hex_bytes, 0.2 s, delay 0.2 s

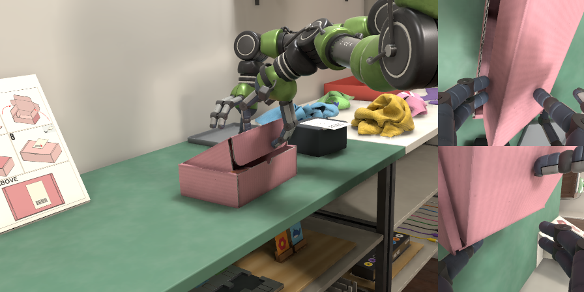R 1 277 1138, -46 61 -64, -36 -79 -50, 72, tips 0 -45 145, 12 44 147, -12 44 147. L 82 257 1048, -25 95 20, -83 -32 47, 57, tips 0 38 146, 12 -36 147, -12 -36 147. Base. Camera 1189, -1 26 97, 100 6 0

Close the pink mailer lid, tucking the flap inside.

8008008008008008006AD8008008008008008008008008007F07CD81595582D805A568008008008008008008008017F4800800800
